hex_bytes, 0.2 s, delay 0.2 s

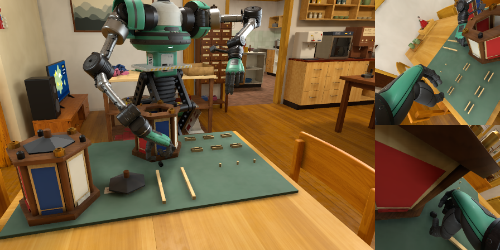R -101 433 817, 0 100 0, 93 0 38, 18, tips 17 24 106, 17 70 107, 6 43 74, -10 40 66, -22 39 60. L 184 220 1054, 0 100 0, 19 0 98, 20, tips 15 -29 125, 24 -64 126, 6 -64 125, -10 -40 66, -22 -39 60. Base. Camera 468, 0 34 94, 100 0 0

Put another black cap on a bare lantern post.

7FC8078397F97FF7EBCF9800800800800800800800800800800800800800800800800800800800800800C93800800800800800800800800800800800800800800800800800800
